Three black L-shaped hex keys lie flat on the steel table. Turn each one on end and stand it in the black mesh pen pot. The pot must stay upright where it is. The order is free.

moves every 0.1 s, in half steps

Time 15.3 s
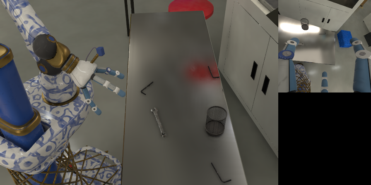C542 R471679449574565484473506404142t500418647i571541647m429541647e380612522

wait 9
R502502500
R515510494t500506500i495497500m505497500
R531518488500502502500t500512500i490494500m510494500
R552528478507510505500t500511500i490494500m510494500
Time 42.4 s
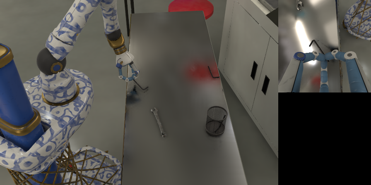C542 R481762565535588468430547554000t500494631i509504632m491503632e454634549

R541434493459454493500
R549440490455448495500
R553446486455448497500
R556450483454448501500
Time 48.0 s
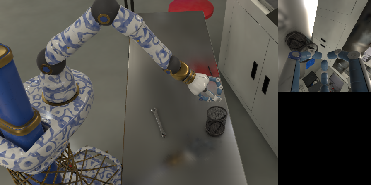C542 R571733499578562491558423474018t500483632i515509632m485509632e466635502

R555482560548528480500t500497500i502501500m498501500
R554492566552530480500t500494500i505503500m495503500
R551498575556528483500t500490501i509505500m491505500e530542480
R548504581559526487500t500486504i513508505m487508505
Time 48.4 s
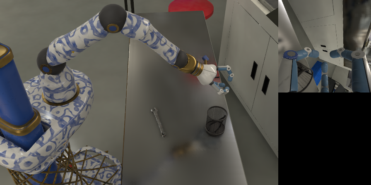C542 R583732514584554497538436434036t500473633i522513633m478513633e472641500

R542506582559526491500t500486509i515509511m485509511
R537508588558524495500t500484513i515509513m485509513
R533510589558524499500t500483510i516509509m484509509
R527512590559524501500t500484505i514508504m486508504
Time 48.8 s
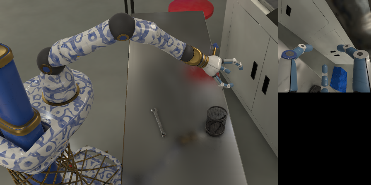C542 R590734533585552504522471407080t500452647i542524646m458524646e478651502

R521514592559524503500i509505501m491505501
R515516595559524503500e525552509
R509518596559524505500t500498499e525556509
R503518594559526507500e521554512
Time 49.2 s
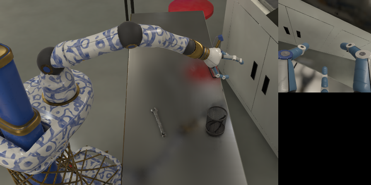C542 R593737554585552511503516401095t500445647i548528647m452528647e483661505

R499518593559524507500t500499500
R494520589557524507500
R488520590558524511500
R484520588556526516500
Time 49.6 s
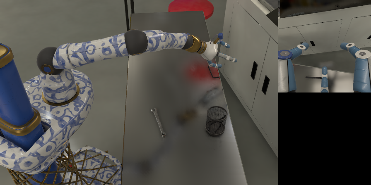C542 R592741571583552517485551415095t500444647i548528647m452528647e487673510

R480522585555526520500
R475524581551528526500
R475524575546528535500
R474526570543530539500
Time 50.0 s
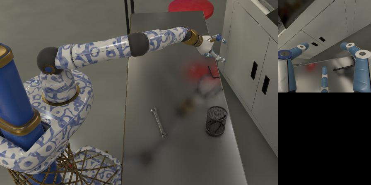C542 R586748591574563522452573451095t500444647i548528647m452528647e489681518

R473530564539532540500
R478534551533532538500
R485536540526528533500
R493536527515518522500
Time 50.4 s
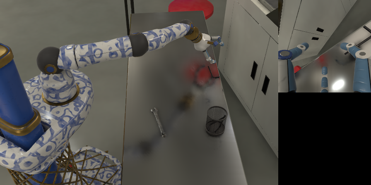C542 R582755601562575523428566479095t500444647i548528647m452528647e488689530

R500532516505510509500
R503520506
R500506500500500500500
hold
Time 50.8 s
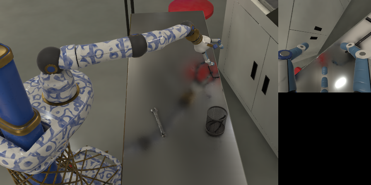C542 R582760603559578522424563484095t500444647i548528647m452528647e487694534

R500498500
hold
R502504500
R502508500
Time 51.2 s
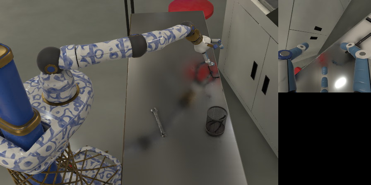C542 R582760603559578522424563484095t500444647i548528647m452528647e487694535

R502510500
R502510498
R502510498
R502510500
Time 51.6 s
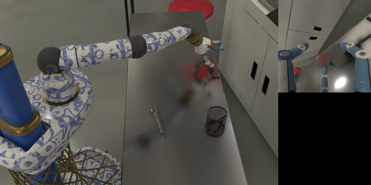C542 R582762603559578522424563483095t500444647i548528647m452528647e487695535

R502510500
R500508500
R500510500
R500510500
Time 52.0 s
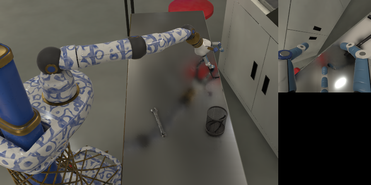C542 R583764603559578522424563484095t500444647i548527647m452528647e486697536

R500500500
hold
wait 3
Ri501501500
Ri501502500
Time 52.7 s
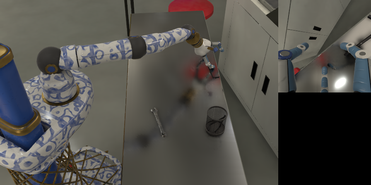C542 R583764603559578522424563483095t500444647i548527647m452528647e486697536

R486500498499500506500
R463500496494500517500
R446500488492500521500
R435500475494500517500
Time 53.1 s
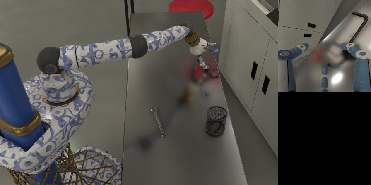C542 R575765602551583520418555482096t500444647i549528647m452528647e487694533

R434500453i500501500
R440502437498500504500
R455502425i500499500
R473500421
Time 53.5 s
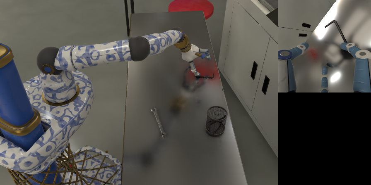C542 R563765587549585518417552481095t500444647i548528647m452528647e489683515

R491500423e495486426
R504500431
R506492449
R500480466i499500500
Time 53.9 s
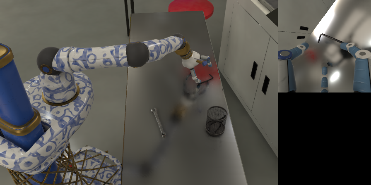C542 R563764574549585518417552481095t500444647i548528647m452528647e488680502

R494484466496496504500t500506500i495497500m505497500
R487500457491490509500t500511500i490494500m510494500
R484512448489486511500t500511500i490494498m510494499
R484516446487486514500t500510496i490494494m510494494
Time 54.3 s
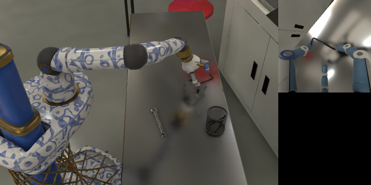C542 R559764564542589517415545471074t500455647i539522645m461522646e487678495

R487512459489490509500t500510491i490494489m510494489
R494504483495496505500t500511488i489494488m511494488
Rt500512490i490495492m510494492
Rt500509494i490495496m510495496
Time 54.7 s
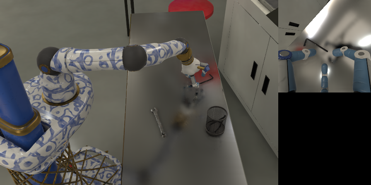C542 R558765560538591514415541467043t500469634i526515633m474515634e486678493

R500500500t500505498i492496499m508495499
Rm505497499
Rt500503500
Rt500505500i499499500
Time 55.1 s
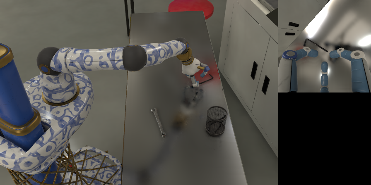C542 R558765560538591514415541467031t500474633i519511633m480511633e486678493

Rt500500499i497498499m504498499
R504504502500498500500t500504500i499499500m502499500
R515514504500492500500t500502499i498499499m502499499
R521522508500486500500t500502500i500500501m500500501
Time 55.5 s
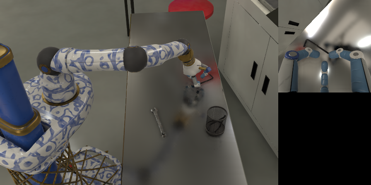C542 R560767561537591516416540464025t500478632i517510632m483510632e487680494

R523524507500486500500i499499500m501499500
R519518506502488500500t500503499i496497498m504498498
Rt500502500i501500500m499500500
Ri501501501
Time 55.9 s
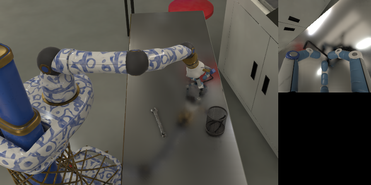C542 R563771562536591519419541458022t500480632i516509632m484509632e488685495

hold
Rm499501501
R500502500
R500506500498500500500
R500508500
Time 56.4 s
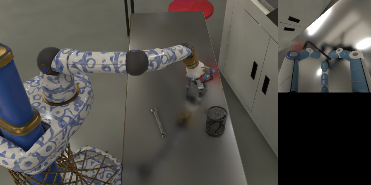C542 R563771562536591519419541458024t500480632i517510633m482510633e488685496

R500510500
R500510498
R500498500m501500500
hold
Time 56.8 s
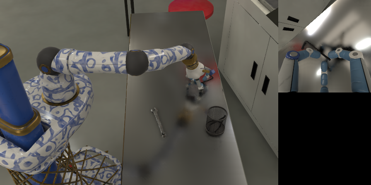C542 R563772562536592518419540458024t500480632i517509632m482509632e488685496

hold
R500500500
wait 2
R500502500t500503500i497498500m503499500
R500504500t500505500i496497500m504498500
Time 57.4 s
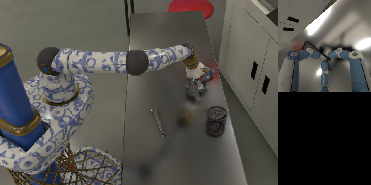C542 R563772562536592518419540458020t500481632i516509632m484509632e488685496

R500504500i496498500m504498500
R500504500t500504500i496498500m504498500
R500504500t500504500i496498500m504498500
R500504500i496498501m503498501
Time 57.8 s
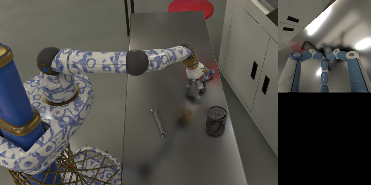C542 R563772562536592518419540458009t500487632i511505632m489506632e488686496

Rt500504500i496499501m503498501
Rt500504500i496499501m503498501
Rt500504500i496498500m504498500
Rt500504500i500501500m500501500
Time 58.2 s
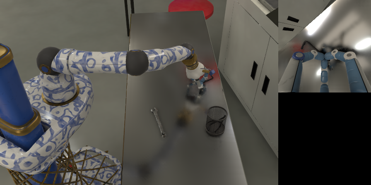C542 R563772562536592518419540458002t500491632i508504633m491504633e488685496

Rt500505500
hold
Rt500501498i495498497m505498497
Rt500502497i491495495m508495495
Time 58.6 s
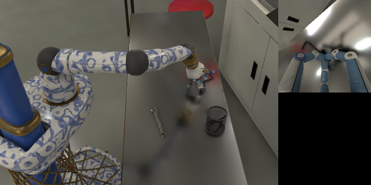C542 R563772562536592518419540458002t500493632i509504633m491505633e488686496

Rt500504496i489494493m511494493
Ri489495493
hold
hold
R502486498
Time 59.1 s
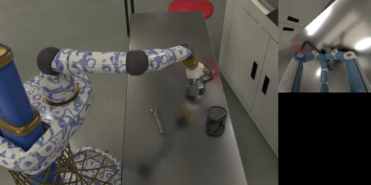C542 R563772562536592518419540458001t500493631i508503633m491503633e488686496

R502464496502498496500
R503444490502492484500
R504432481503482471500
R505432473501472458500e470448435
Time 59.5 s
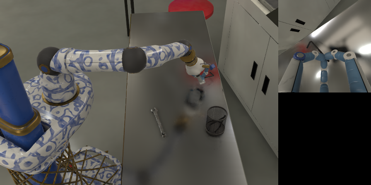C542 R564761560545587522427550453000t500493631i508503633m491503633e485677490

R506434467496464450500e466458430
R506440463490460447500e466474432
R507444461486460445500e466494430
R509448457478460448500e466504434
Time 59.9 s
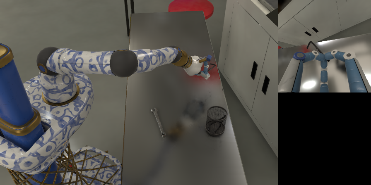C542 R566747552568566532467566433000t500493631i508503633m491503633e478671475

R511450452470462451500e467498445
R512452448461462458500e470472467
R514456444454462467500e472450485
R514460444448464472500
